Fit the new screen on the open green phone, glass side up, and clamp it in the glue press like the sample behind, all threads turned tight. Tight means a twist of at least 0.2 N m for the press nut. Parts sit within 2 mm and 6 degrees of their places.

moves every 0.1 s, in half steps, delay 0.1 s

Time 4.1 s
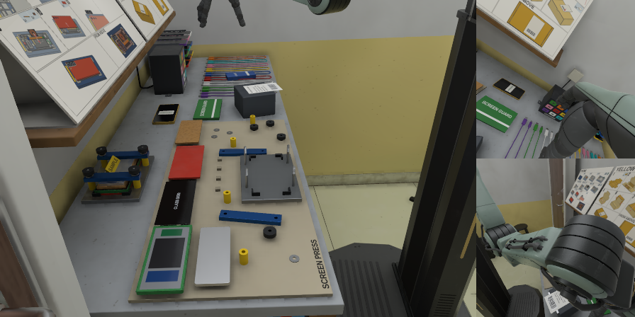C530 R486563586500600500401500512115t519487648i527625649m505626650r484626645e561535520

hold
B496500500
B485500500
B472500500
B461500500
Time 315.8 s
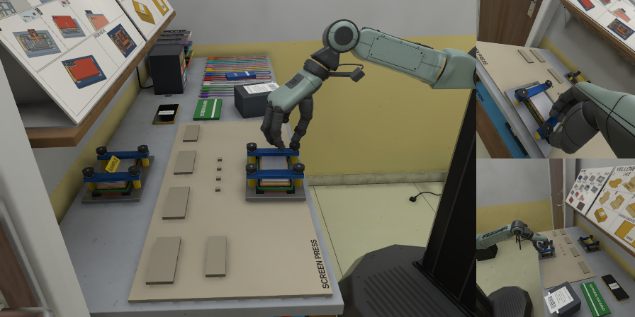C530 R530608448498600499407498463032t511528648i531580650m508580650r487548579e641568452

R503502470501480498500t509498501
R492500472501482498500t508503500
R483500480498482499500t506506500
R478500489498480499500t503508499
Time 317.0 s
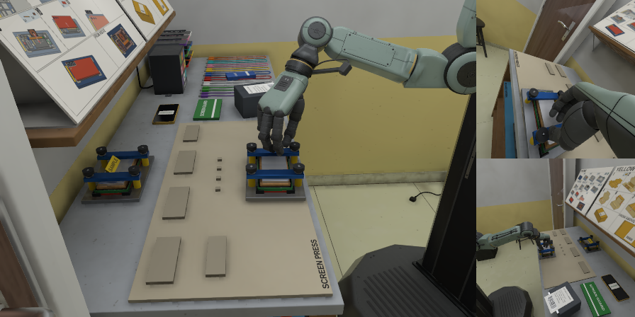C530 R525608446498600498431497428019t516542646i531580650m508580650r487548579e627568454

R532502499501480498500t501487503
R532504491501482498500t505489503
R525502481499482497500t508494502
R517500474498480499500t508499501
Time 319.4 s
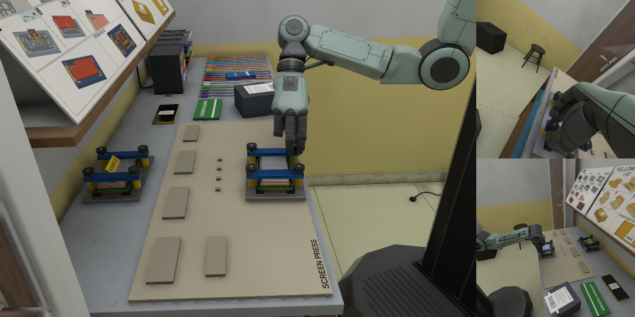C530 R533609448500600497483497401028t519533649i531579650m508580650r487548579e614567458

Ri500495500m500495500
R500500500500502500500t500501500i500494500m500495500
Rt500499500i500495500m500495500
Ri500497500m500499500
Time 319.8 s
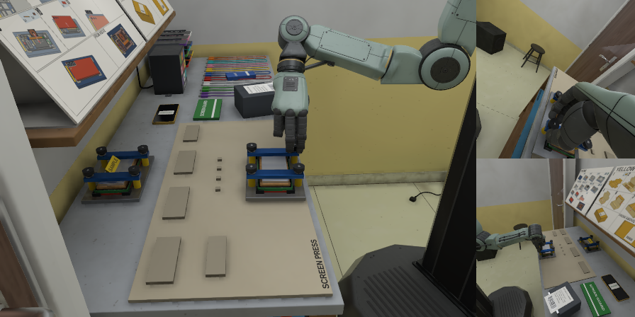C530 R533609448500600497483497402020t519535649i531573651m508574650r487548579e615567458

Rt502515496i498494498m500494497r500500499
Rt503529490i497488495m499489494r500500496
R499500502500506500500t505538484i497483492m499483491
R500500500500514500500t504536485i497483493r500500496
R500500500502532501500i497482493m499483492r500500497
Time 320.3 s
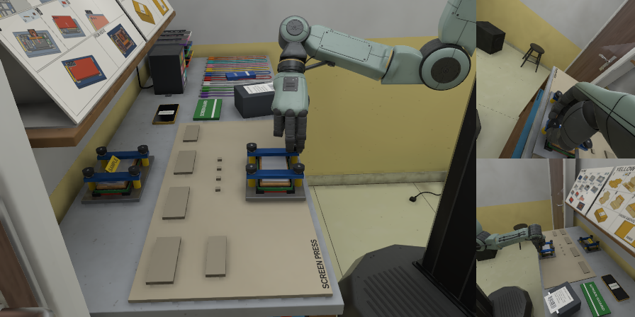C530 R533610448500600497481497402016t520538648i531572650m508573649r487548576e615567458

R500500500502550501500t503532487i497484494m498484492r500500497
R500500500500564500500t503526491i498488496m498486494r500501497
R499500502500570500500t503525492m499487495r500501497
R499498502500570500500r500501497
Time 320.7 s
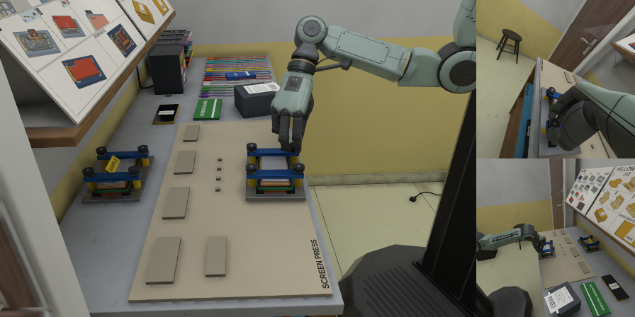C530 R533610448500600498442498419015t518538648i531571649m507574650r487549572e630568454

R499500502500566500500t504528490i497487495m500485493r500501497
R499500502501540503500t505531487i497485494m499483491r500501497
R499498502501514503500t506535485i497483494m499481491r500501498
Rr500502499
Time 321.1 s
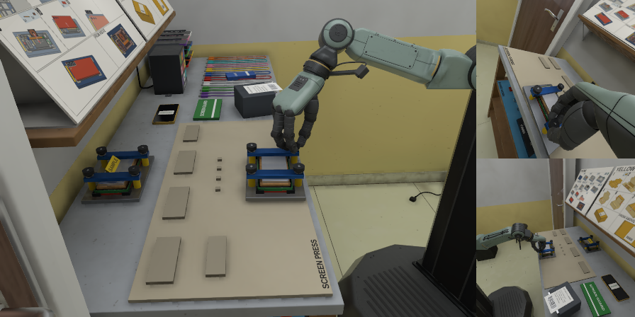C530 R533610448498600499416498446015t518539648i531571649m508574650r487550568e639568452

hold
R499500502500502500500
R499500502500524500500
R499500502501546498500
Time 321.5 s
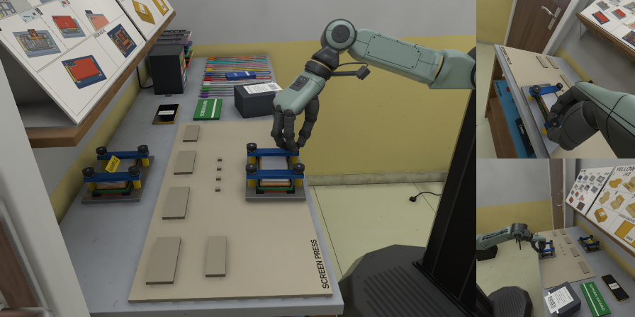C530 R533610448498600498415498448014t518539648i532570650m509575650r487552568e640568451

R499500502503552499500
R499500502502552501500t508534485m498480490
R499500502500550500500
R499500502500548500500
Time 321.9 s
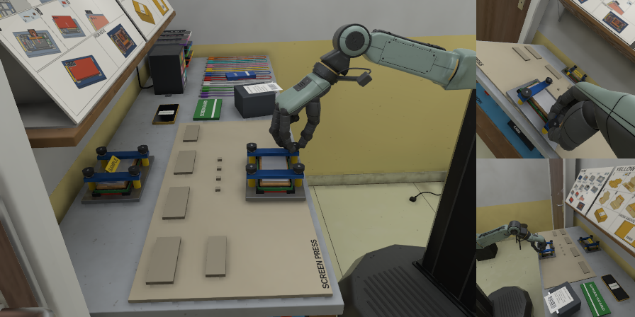C530 R533610448498600499402498483014t516539648i532570650m509575650r487552568e647567452

R499500502502546501500t511534486i496485494
R499498502503544499500
R499498502501528498500
hold
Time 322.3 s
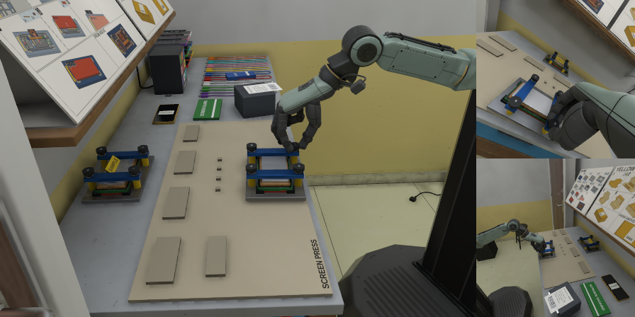C530 R533610448498600500402498520013t515540648i532569650m509574650r487552568e649567455

Rt513534486
hold
R499498504500504500500
R499498502501520498500
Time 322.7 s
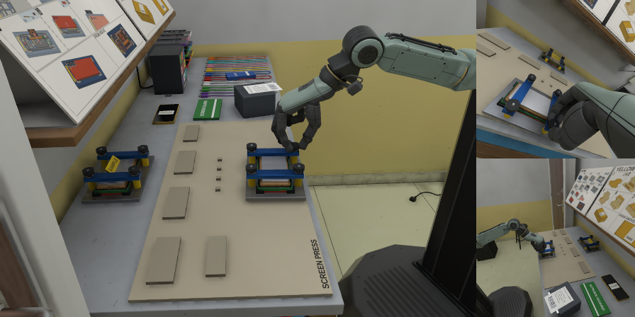C530 R533610448498600499403498522013t516540648i532569650m509574649r487552568e649567455

R499500502503538499500
R499500502501548498500t513534485i495484493m498480491
R499498502501548498500
R499498502501532498500
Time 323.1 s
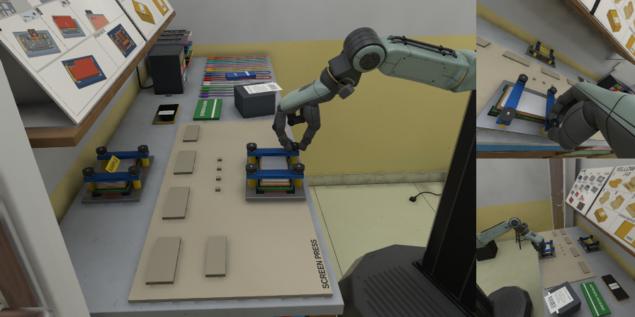C530 R533610448498600500411498545013t516540648i532570650m509574649r487552568e646568456

hold
hold
hold
hold
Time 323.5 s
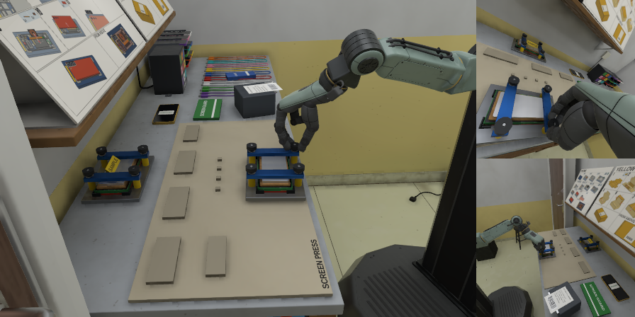C530 R533610448498600500418499557014t520539648i531571650m509573649r487552568e643568456

hold
hold
hold
hold
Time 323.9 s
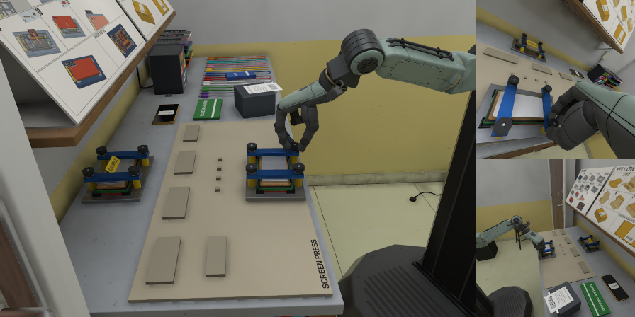C530 R533610448499600500418499557014t521539648i531571650m509572649r487552568e643568456

R500500500500506500500
R500500500500526500500
R500500500500546500500
R500500500501558498500
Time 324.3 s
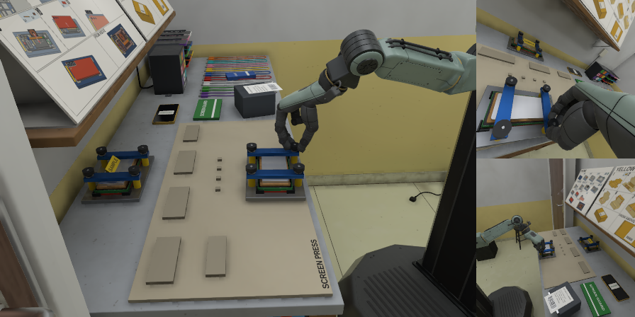C530 R533610448498600500426499567014t520539648i531571650m509573649r487552568e639568455

R500500500501562498500
R501500503501562498500
R501500503501558498500
R501500503501538498500
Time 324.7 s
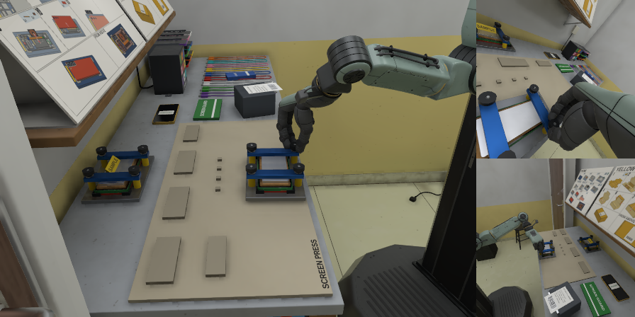C530 R532610448499600501463499593013t516539648i531570649m509574650r487552568e626568451

Rt515535485m497480490
hold
hold
Rt509518495i498492497m500490496
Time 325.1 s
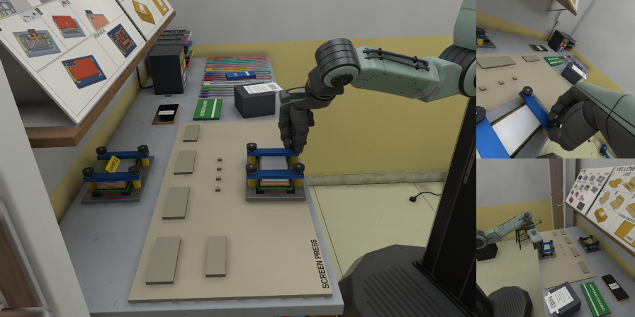C530 R532610447499600501473498596012t515540648i531569649m506573649r487552568e624568450

Rt500499500i500499500m502500500
Ri500501500m502501500
Rm501502500
Rt501500500i499501500m501501500
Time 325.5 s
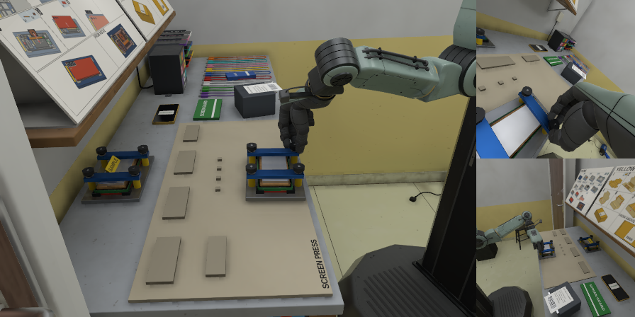C530 R532609448499600501473498596017t514537648i532570650m508574650r487552568e624568450

R504500501i499501500m501502500
Rt501496499i499504499m500505500r500500501
Rt503494500i499508499m500505500r500498505
Rt505495500i499509499r500497508
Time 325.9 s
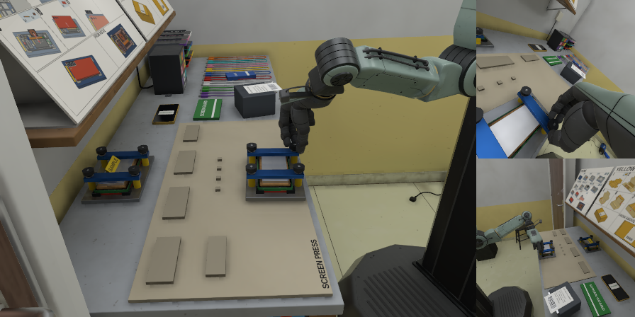C530 R533609448499600501474498596023t515535648i531575649m509578650r487552568e624568450

Rt504498501i500506501r500497508
Ri500501501r500499506
Rt501501501r500499504
hold
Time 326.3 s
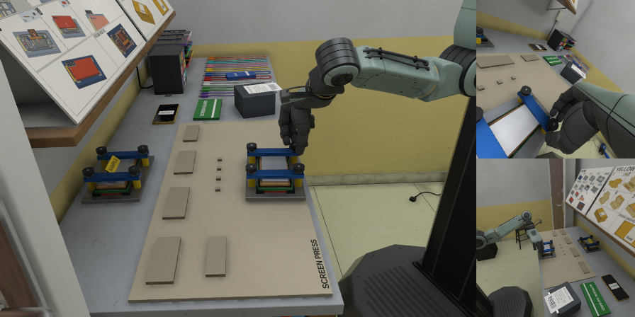C530 R533609448500600501473499596030t519531649i530581650m509580650r487549578e624568450

hold
Rr500500501
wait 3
R500500500500498500500
R500500500500492500500
R500500500500484500500
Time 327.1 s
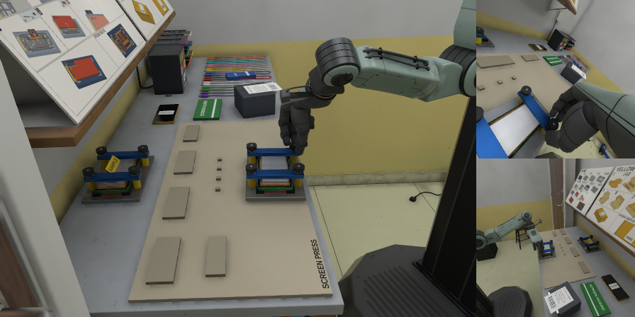C530 R533609448500600501472499596030t519532649i530580650m509580650r487548580e625568450

R500498500500456500500
R500498500500430500500
R504500501499424502500
R504500501499426502500
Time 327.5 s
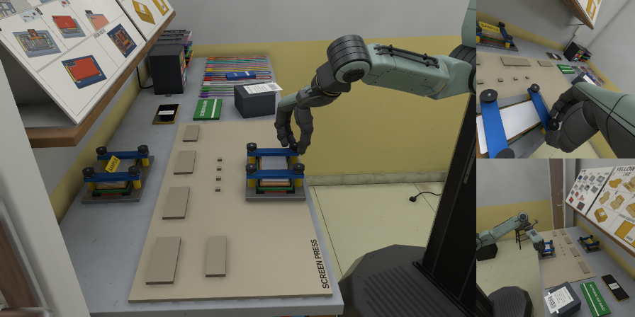C530 R532609448500600501443499582030t519532649i530580650m509580650r487548580e633568453

R502498501499432502500
R499498502499440502500
R499500502499444502500
R500500500499446502500
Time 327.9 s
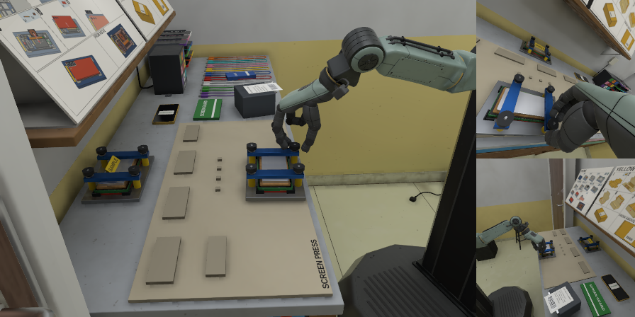C530 R533609448499600501408499538030t519532649i530580650m509580650r487548580e647567456

R500500500499448502500
R501500503499448502500
R501500503499448502500
R499500502500448500500
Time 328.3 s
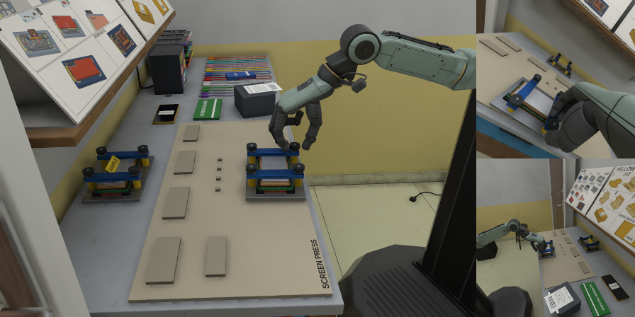C530 R533609448498600500400498498030t519532649i530580650m509580650r487548580e649567453

R499500502500448500500
R499500502498446499500
R500500500498448499500
R500500500500466500500
